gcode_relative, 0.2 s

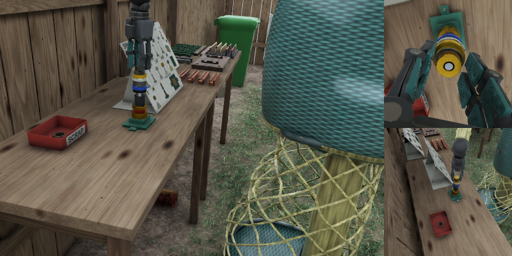R 587 218 1025, 1 1 -100, -96 28 -1, 41. Base. Camera -53 1209 1304, 36 -84 -40, -91 -42 6

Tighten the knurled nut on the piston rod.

G91 G1 X-0.9 Y-0.4 Z-0.1 A-0.4 B0.3 C11.9 S41.4
